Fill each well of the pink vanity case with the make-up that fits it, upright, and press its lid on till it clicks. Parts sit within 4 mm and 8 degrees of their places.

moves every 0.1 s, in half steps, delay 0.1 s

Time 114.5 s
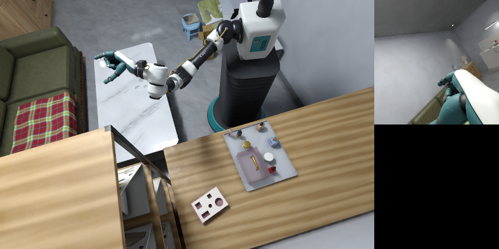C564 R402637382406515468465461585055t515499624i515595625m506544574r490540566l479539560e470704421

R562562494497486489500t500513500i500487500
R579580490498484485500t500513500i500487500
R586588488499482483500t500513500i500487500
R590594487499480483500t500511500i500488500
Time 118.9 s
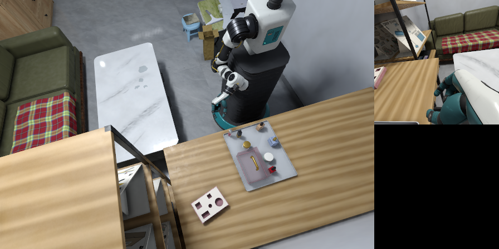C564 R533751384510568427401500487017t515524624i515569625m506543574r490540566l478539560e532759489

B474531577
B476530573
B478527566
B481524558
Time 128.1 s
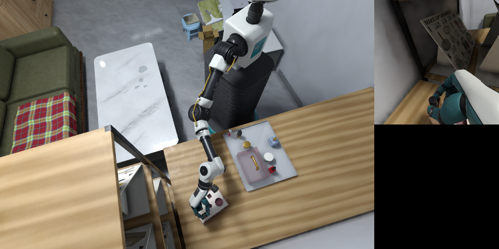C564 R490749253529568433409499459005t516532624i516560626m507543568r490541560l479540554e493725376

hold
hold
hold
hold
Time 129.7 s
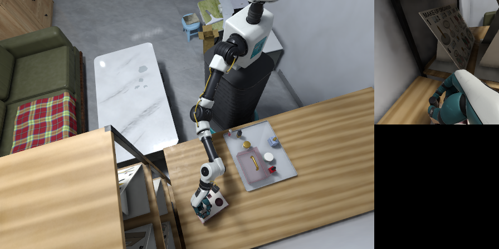C564 R492755253529568433409500459005t515532624i516560626m507543568r490541560l479540554e494728377

hold
R499496504
hold
R499494504
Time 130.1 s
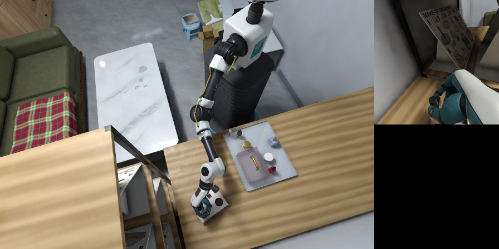C564 R492755253529568433409500460005t515532624i516560626m507543568r490541560l479540554e494728377

hold
hold
hold
R501498504
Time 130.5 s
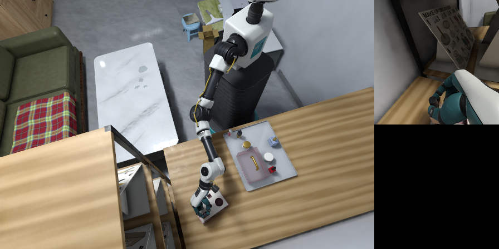C564 R491755253529568433409500459005t515532624i516560626m507543568r490541560l479540554e494727377

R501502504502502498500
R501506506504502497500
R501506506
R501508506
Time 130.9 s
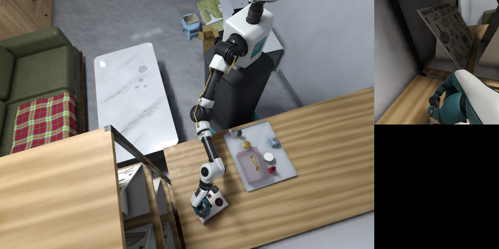C564 R492756254530569434408501460005t515532624i516560626m507543568r490541560l479540554e495728377

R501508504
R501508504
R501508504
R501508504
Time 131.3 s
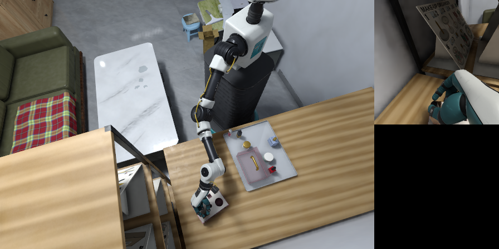C564 R492759254530569434408501460000t516535623i516557625m507543568r490541560l479540554e496729377

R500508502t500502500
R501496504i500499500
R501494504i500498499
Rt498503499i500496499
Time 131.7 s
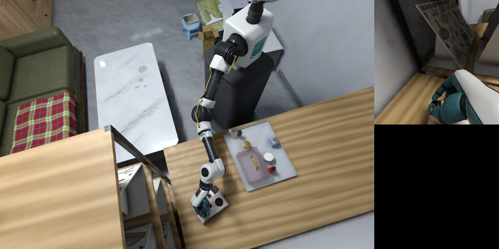C564 R492759254530569434408501460000t516536624i517556625m507543568r490541560l479540554e496729377

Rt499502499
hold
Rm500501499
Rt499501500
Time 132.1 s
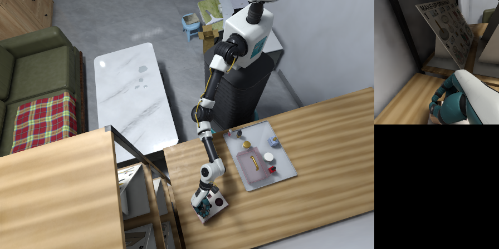C564 R492759254530569434408501460000t516538623i517554624m507544567r490541560l479540554e496729377

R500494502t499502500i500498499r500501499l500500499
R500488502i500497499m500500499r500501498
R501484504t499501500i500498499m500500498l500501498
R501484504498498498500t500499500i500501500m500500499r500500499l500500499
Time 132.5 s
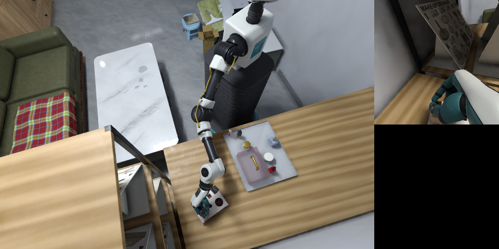C564 R492758254530569434408501460000t515539623i517553624m507544566r490542558l478541553e495728377

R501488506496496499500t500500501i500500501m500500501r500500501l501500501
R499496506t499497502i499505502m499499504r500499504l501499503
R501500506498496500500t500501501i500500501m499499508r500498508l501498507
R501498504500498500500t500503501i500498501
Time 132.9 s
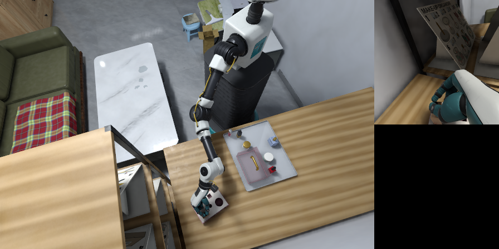C564 R492758254532568433409501458000t515537624i516556625m506543570r490541562l479540556e494728378

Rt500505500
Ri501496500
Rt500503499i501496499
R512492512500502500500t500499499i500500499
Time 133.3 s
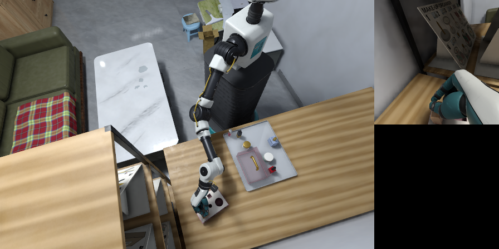C564 R492758254532568434409501458000t515541625i517553626m506543574r490540566l479539560e493728378

R526490522500506500500t500491500i499508500
R551486535500512500500t500486500i498515500
R571482546498518500500t500486500
R592478558498522500500
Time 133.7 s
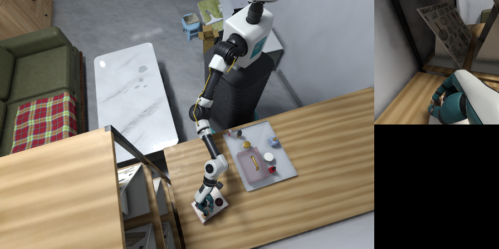C564 R500756259527568431407501465010t515529625i515564626m506543574r490540566l479539560e494731381

R606474568498526500500
R615472575500528500500t500499500
R617474574500528500500
R619474574498528500500
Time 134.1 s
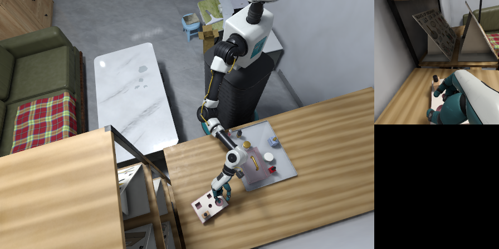C564 R523751274512567427401501484015t515525624i515567626m506543574r490540566l479539560e509742384

R619474574498528500500
R621472575498528500500
R619474574500528500500
R619478574500528500500
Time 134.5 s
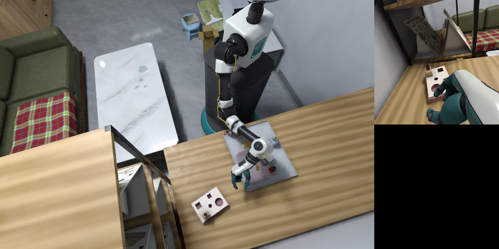C564 R545747288498567425400501503015t515525624i515567626m506543574r490540566l479539560e536748388

R619480574498530500500
R612484569498528500500
R603488565498524500500
R590494557500520500500
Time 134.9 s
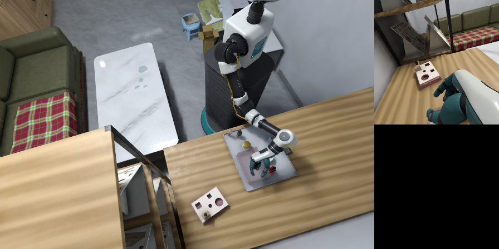C564 R566745301485566426402500521015t515525624i515567626m506543574r490540566l479539560e560745393

R581500552500520500500
R574510548500518500500
R569520544500516500500
R550528531500512500500
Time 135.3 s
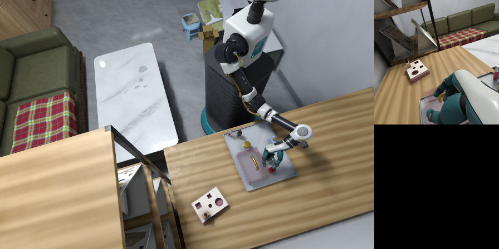C564 R578747309477566428405500531015t515525624i515567626m506543574r490540566l479539560e572741397

R528528519
R512520508500502500500
R503508504
hold
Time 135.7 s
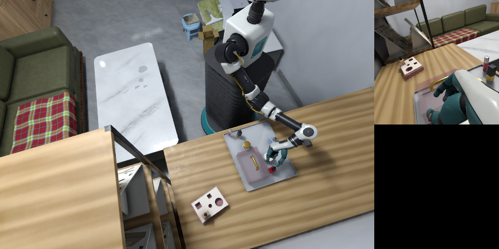C564 R582751311474566429406500534015t515525624i515567626m506543574r490540566l479539560e575740399

hold
R509508504
R517520505
R527534503
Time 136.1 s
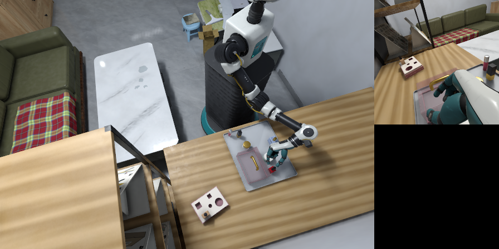C564 R583754311474566429406500534015t515525624i515567626m506543574r490540566l479539560e575740399

R529540501
R522542498
R511536496t500505500i500493500
R503528491
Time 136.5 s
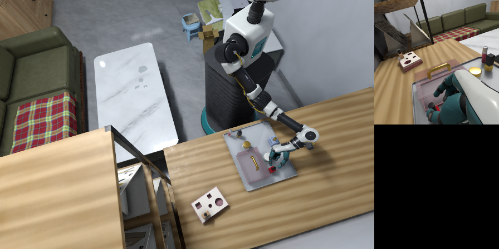C564 R587762311474566429406500534014t515526624i515566626m506543574r490540566l479539560e577738398

R498522490t500505500i501493499
R497512494t500504500i501492499
Rt500504500i501494500
Rt500504500i500497500
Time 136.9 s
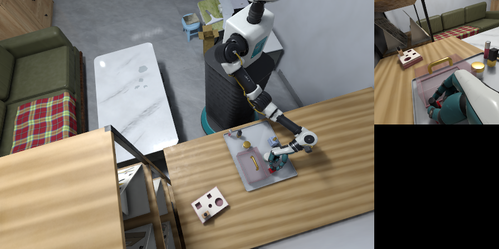C564 R587765309474566429406500534005t515531625i516558626m506543574r490540566l479539560e577737397

Rt500503499i500498499r500500499l500500499
Rt500507498i501493497m500500498r500500497l500500498
Rt500508497i501492497m500500497l501500497
Rt500509497i501491497r500500497
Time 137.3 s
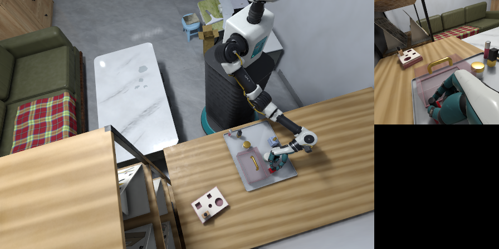C564 R587765309474566429406500534003t515532624i516557625m506544572r490540564l479539558e577737397

Rm500500497r500500497l501501497
R500496502t501509498m500500497r500500497
R502496502m500500497r500500497l500500498
Rm500500497r500500497l500500498
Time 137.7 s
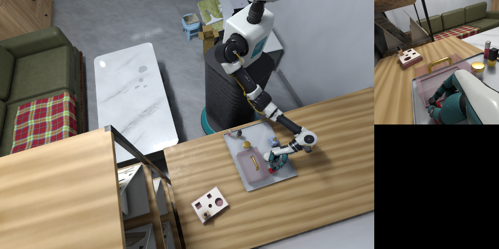C564 R587765309474566429406500534003t515532624i516557625m506544569r490540561l479539555e577737397

hold
R500498502m500500497r500501497l500501498
hold
Rm500500497l500501498
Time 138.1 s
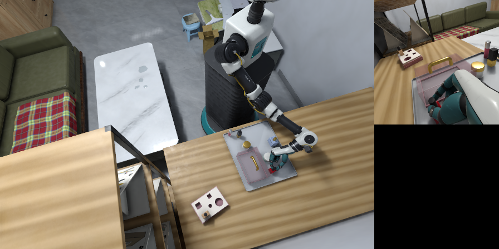C564 R587766309474566429406500534003t515532624i516557625m506544566r490541558l479540552e577737397

R500488502
R500470502m500501498r500501499l500501499
R498442502
R498416502
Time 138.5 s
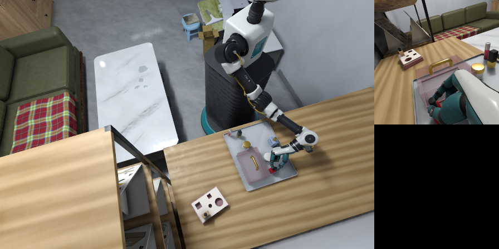C564 R587759309475566429406500534004t515532624i516557625m506545564r490541557l478541551e577737397

R494398499498500500500m500500499r499502499l500501500
R485392497
R467398488
R447410479500498500500
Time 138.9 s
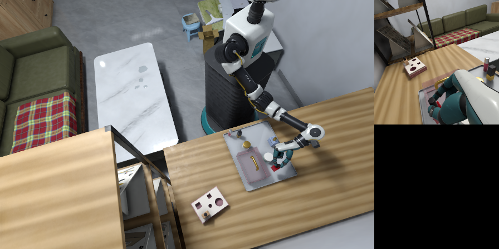C564 R585742308475566429406500534004t515532624i516557625m506545563r490543556l478542551e578735394

R423432469
R399456459
R382484452498498502500
R375504450498496500500
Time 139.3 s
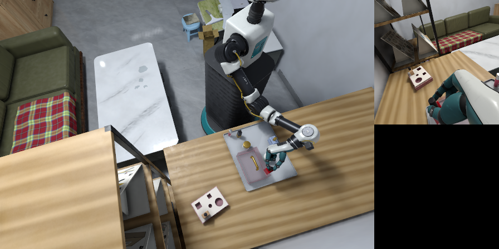C564 R563733298476566428405500532004t515532624i516557625m506545563r490543556l478542551e567737387

R373518450500496500500
R371520448500496500500
R373520448
R371520448498496500500
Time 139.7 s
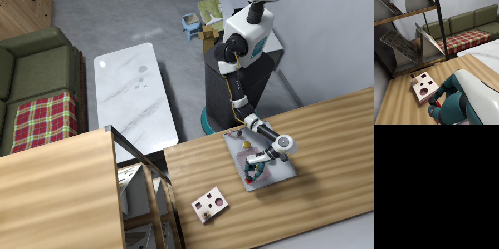C564 R541737289478566428404500530004t515532624i516557625m506545563r490543556l478542551e546741381

R371520450
R371520450500496500500
R371520448
R371522448500496502500
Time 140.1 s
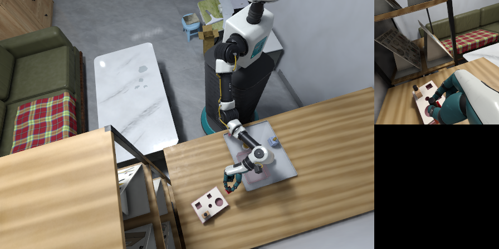C564 R516742278480566427404500527004t515532624i516557625m506545563r490543556l478542551e525739377

R377522451
R384522454500498500500
R397526460500498498500
R410528465
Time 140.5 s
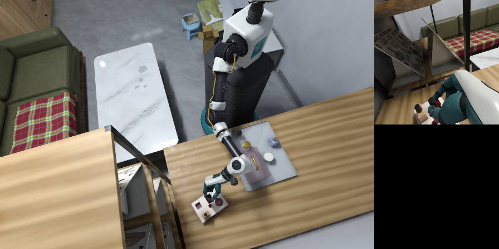C564 R491748268481566427403500525004t515532624i516557625m506545563r490543556l478542551e511733374

R433532476500498500500
R461532487
R483528497
hold
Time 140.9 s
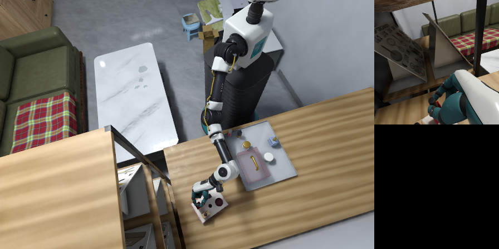C564 R483754265482566427403500525004t515532624i516557625m506545563r490543556l478542551e509731373

hold
hold
hold
R501498504
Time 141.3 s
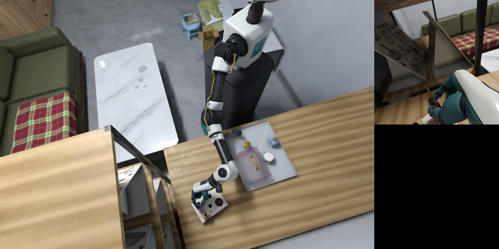C564 R483755265482566427403500525004t515532624i516557625m506545563r490543556l478542551e509732373

R499502504
R499506506498500498500
R499508506
R499508506
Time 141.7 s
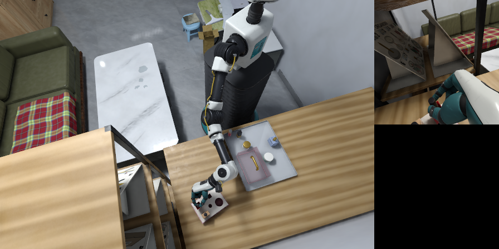C564 R483756265482565426403501525004t515532624i516557625m506545563r490543556l478542551e509732374

R501508504
R501510504
R501508504
R501508504
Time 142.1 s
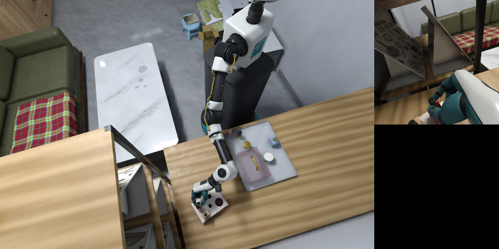C564 R483759265482565427403501525004t515532624i516557625m506545563r490543556l478542551e509733374

R501508504
R500508502
R498508502
R501506504
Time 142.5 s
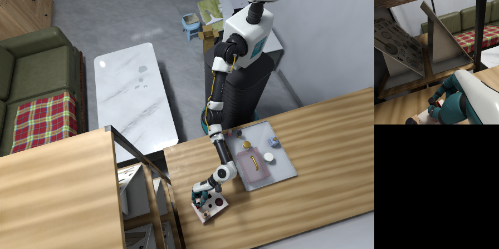C564 R483762265482565427403501525004t515532624i516557625m506545563r490543556l478542551e510733374

R501508504
R501508504
hold
hold
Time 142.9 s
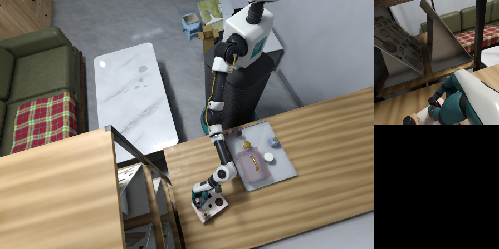C564 R483763265482565426403501525004t515532624i516557625m506545563r490543556l478542551e511734374

Rt500507498i501493498
Rt500503499i501497499
Rt500499500i500501500
R500492502t500497500i499503500
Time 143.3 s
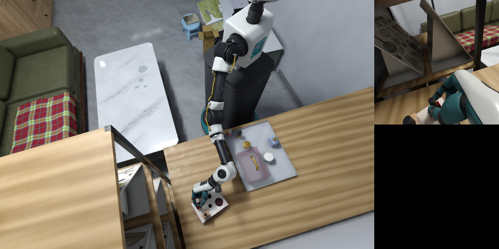C564 R483764265482565426403501525005t515531624i516558625m506545563r490543556l478542551e511734374

R500478502t500495500i499505500
R503460506t500493500i499510500m500501503r500500503l500500502
R516442521502494500500t500496500i500508500m500500505r500499504l501498505
R536434540504484499500t500498500i500506500m500499504r501496505l500498503
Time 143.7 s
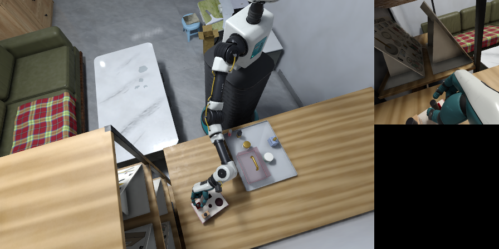C564 R485756267484566427403501523016t515525624i515567625m506545566r490542559l478541554e508733375

R557446559506474499500t500488500i500514500m500498507r500498505l501498505
R572466572508468499500t500486500i500514500m500500504r500501504
R584484584512464500500m500501504r500501504l501499504
R596490592512460500500i500505500m500500503r500500502l500500502
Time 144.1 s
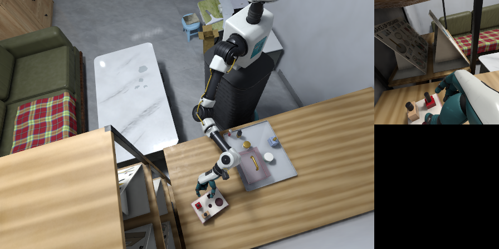C564 R498751279497569428400501505034t515513624i515581626m506544571r490541564l479539558e494735385

R601494597513456502500m500499503r500499502
R605496599513454502500
R605496599515454503500
R605496599513454504500
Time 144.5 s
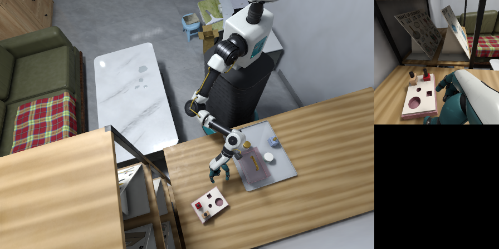C564 R518751298516575436403500476037t515511624i515582626m506543574r490540566l478539559e486737394

R605496597513456504500
R605496595511456504500
R595494584511460504500
R582494572507466505500
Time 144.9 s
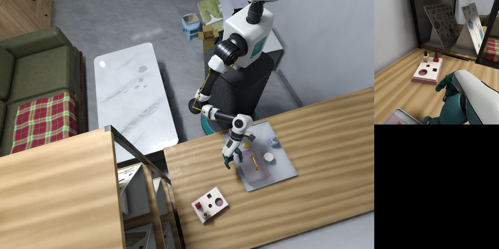C564 R538751316530580449414500449037t515511624i515582626m506543574r490540566l478539559e495749405

R563496556505474503500
R546498540505482503500
R524498522502490502500
R512496510
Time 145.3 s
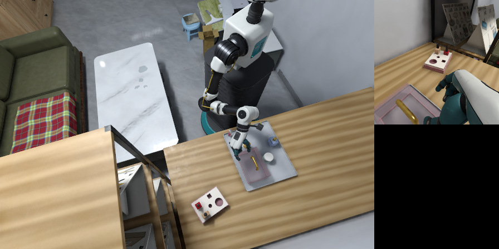C564 R548750325535583456421500438037t515511624i515582626m506543574r490540566l478539559e507756412

R503498504
hold
hold
hold
